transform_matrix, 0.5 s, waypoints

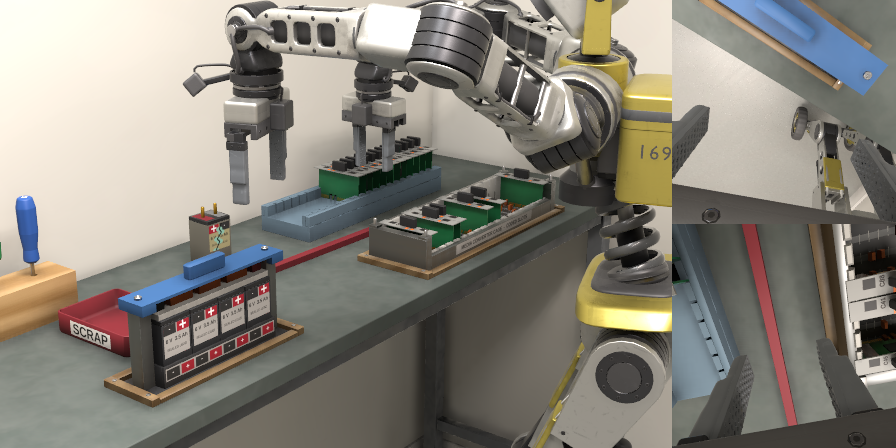R 443 -170 149, 0 -2 -100, -95 32 0, 50. L 419 381 265, 0 0 -100, 0 -100 0, 110. Base. Camera -183 1695 687, 33 -89 -32, -94 -35 -1
right matrix: -0.319 -0.948 -0.001 0.443 -0.948 0.318 -0.017 -0.170 0.017 -0.004 -1.000 0.149; gripper: 0.050
left matrix: 1.000 0.001 0.001 0.419 0.001 -1.000 0.000 0.381 0.001 0.000 -1.000 0.265; gripper: 0.110
base: 0.000 0.000 0.000

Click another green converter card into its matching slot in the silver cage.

right matrix: -0.320 -0.947 0.000 0.552 -0.947 0.320 0.001 -0.284 -0.001 0.000 -1.000 0.142
left matrix: 1.000 0.001 0.000 0.419 0.001 -1.000 0.000 0.381 0.000 0.000 -1.000 0.265
